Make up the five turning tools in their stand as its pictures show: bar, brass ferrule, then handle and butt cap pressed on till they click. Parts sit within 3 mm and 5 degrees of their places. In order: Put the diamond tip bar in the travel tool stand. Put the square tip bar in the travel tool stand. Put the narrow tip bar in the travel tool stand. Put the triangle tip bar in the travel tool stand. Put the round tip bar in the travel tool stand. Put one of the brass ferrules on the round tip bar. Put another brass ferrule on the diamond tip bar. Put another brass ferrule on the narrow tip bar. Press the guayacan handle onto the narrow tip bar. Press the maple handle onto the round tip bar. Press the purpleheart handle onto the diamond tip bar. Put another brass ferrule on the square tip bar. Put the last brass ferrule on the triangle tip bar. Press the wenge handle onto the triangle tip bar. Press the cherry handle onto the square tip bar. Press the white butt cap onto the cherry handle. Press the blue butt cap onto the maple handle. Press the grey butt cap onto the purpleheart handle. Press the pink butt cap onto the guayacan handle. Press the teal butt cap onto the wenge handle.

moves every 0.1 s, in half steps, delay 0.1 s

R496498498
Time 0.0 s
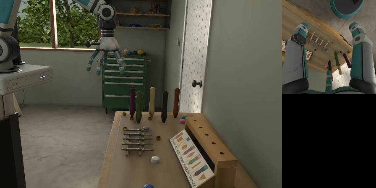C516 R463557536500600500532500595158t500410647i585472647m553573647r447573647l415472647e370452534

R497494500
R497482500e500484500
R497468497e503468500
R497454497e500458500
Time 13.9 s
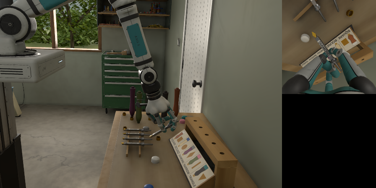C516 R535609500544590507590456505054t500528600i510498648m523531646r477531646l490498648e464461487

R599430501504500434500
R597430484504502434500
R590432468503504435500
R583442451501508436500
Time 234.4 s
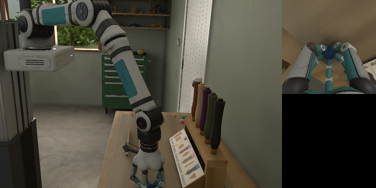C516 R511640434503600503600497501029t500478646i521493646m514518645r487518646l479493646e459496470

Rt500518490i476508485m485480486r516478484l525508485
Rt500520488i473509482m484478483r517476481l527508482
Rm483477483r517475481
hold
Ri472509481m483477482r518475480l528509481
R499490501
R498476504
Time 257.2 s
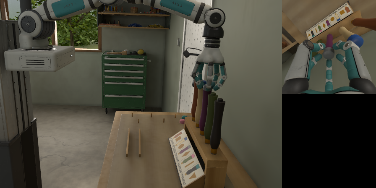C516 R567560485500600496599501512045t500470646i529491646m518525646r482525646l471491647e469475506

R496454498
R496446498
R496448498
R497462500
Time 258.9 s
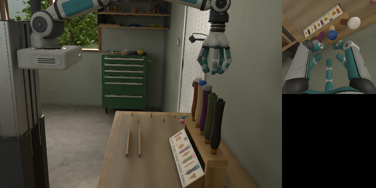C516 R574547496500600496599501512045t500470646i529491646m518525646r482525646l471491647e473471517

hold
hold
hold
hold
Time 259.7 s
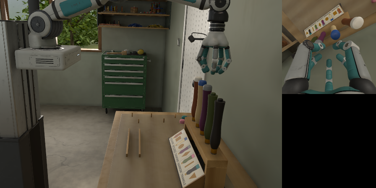C516 R573546494500600496599501511045t500470646i529491646m518525646r482525646l471491647e473471516

R497498500e503512500
R497496500e501520501
R497496500e500526500
Re500530500
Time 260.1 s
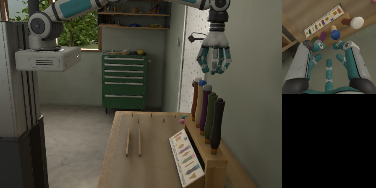C516 R573546494500600496599501511045t500470646i529491646m518525646r482525646l471491647e473474516

R497498500e500528500
R494500500e500522500
hold
hold
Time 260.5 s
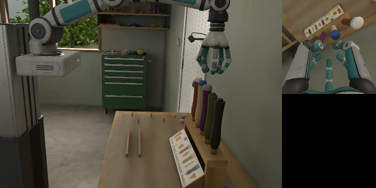C516 R573547494500600496599501511045t500470646i529491646m518525646r482525646l471491647e473477516

hold
hold
R497500511t500498500i502499500m501501500r499502500l498499500
R498498527501502499500t500494500i505498500m503504500r497504500l495498500
R498498551501504499500i505498500r497504500
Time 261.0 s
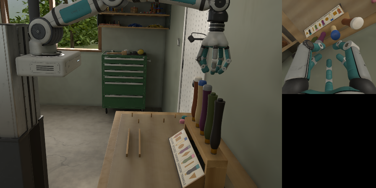C516 R573547496500600496599501511047t500469646i529491646m518526646r482525646l470490647e472476518

R499498572501506499500
R505498594501506499500
R512498604503508497500
R516506608503508497500
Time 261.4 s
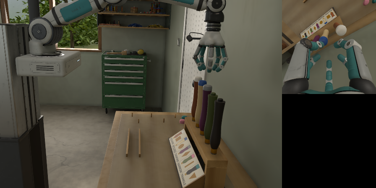C516 R574546513501600498600499507055t500464646i534489646m521529646r479529646l466489647e472474525

R517516607503508497500
R517534607503510497500
R516552605504510496500
R514570607504508496500
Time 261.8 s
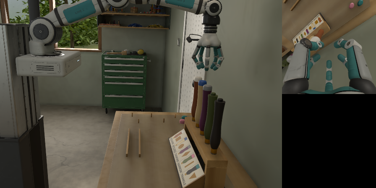C516 R578552536502600499600498500055t500464646i534489646m521529646r479529646l466489647e475479535

R509580606503508497500
R501586608503508497500
R493584607504508496500
R480584605504508496500
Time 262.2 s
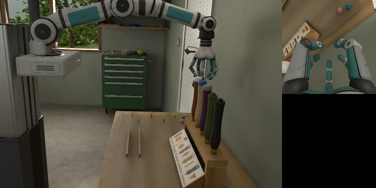C516 R580570560504600501600496494055t500464646i534489646m521529646r479529646l466489647e478489546

R468586601503508497500
R455586596503508497500
R450586587504508496500
R451584567503506497500
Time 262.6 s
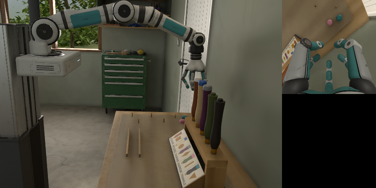C516 R573589582506600503599494488055t500464646i534489646m521529646r479529646l466489647e476491556

R457584548503504497500
R471586527
R485584511501502499500
R494586503
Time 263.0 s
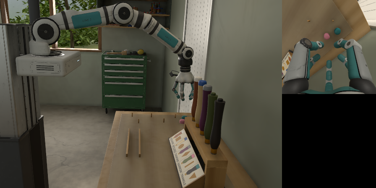C516 R566608592508600504599493485056t500464646i534489646m521529646r479529646l466489647e476497560

R497584500
R497576497
R497562497
R497542497
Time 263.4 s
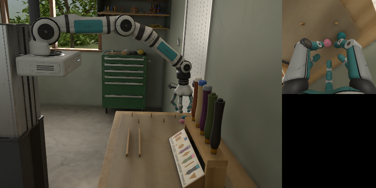C516 R566625592508600504598493484056t500464646i534489646m521529646r479529646l466489647e478511561

R497526497
R497510497
hold
hold
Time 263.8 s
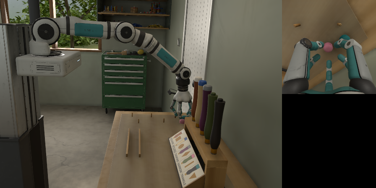C516 R566631592508600504598493484056t500464646i534489646m521529646r479529646l466489647e478514561

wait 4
R499496499
hold
hold
hold
R499506496t500502500i497501500m498497500r502497500l503501500
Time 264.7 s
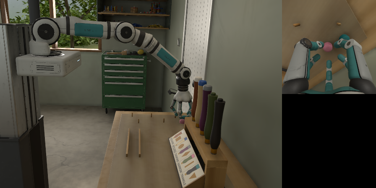C516 R566630592508600504598493484056t500464646i534489646m521529646r479529646l466489647e478514561

R499518493t500504500i496501500m498496500r502496500l505502500
R497528494i496501500m498496500r502496500
R497530497t500504501i497501500m498497500r502497500
R499526499t500502500i496502499m497496499r503496499l505502499
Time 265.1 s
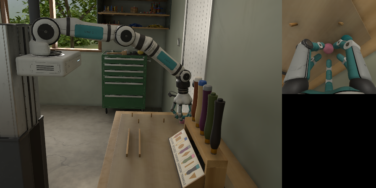C516 R566636591508600504598493484047t500468646i530490646m519525646r482525646l470490647e478520561

R499520499t500511496i484505493m490486493r510486493l517505493
R496512498t500502499i498501499m499499499r501499499l502501499
R496506498t500499501i503499502m502503502r498503502l496499502
Ri507498504m505507504r495508504l491497504
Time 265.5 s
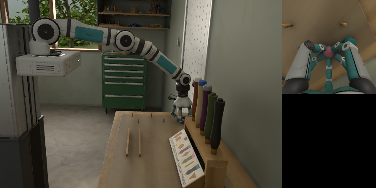C516 R566639592508600504598493484036t500473645i525492645m515521645r485520645l476492645e478524561

Rr497504502l495498502
Ri502499500m501501500
hold
Rt500501500i497501500m498498500r501498500l502501500
Rt500505500i495501500m497496500r503496500l505502500
hold
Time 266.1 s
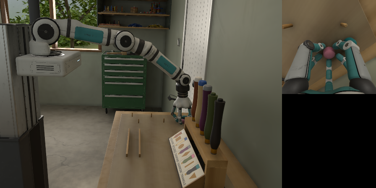C516 R566640592508600504598493484042t500471646i528491647m517524647r483524647l472491647e478525561

Rt500505500i495502500m497496500r503496500l505502500
Ri497501500l502501500
Rt500511495i485505492m490487492r510487492l516505492
Rt500519489i474509483m484477483r517477483l527508483
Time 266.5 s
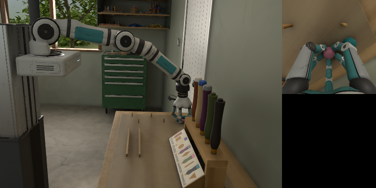C516 R566640592508600504598493484033t500476647i523492647m515520647r485520647l477493647e478525561

Rt500521487i471510480m482475480r518475480l529509480
Rt500517490i476508485m485479484r515479484l525508484
Rt500516491i477508486m485480486r515480486l523508486
Rt500517491i476508485m484479485r516479485l524508485
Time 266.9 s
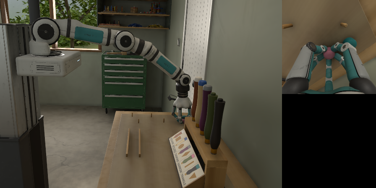C516 R566640592508600504598493484028t500478645i521493645m514518645r487518646l479494645e478525561

Rt500517490i475508484m484479484r516479484l525508484
hold
R497496497i476508485
R497488497
R497478497
R499460499
R497444497
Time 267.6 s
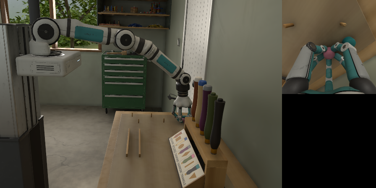C516 R566637591508600504598493484028t500478645i521493645m514518645r487518646l479494645e478520561

R497428497t500518489i474509483m482477482r517477482l526508483
R496418498t500517490i475508484m483479483r516479483l525508484
R499412499
R497412497r517479483
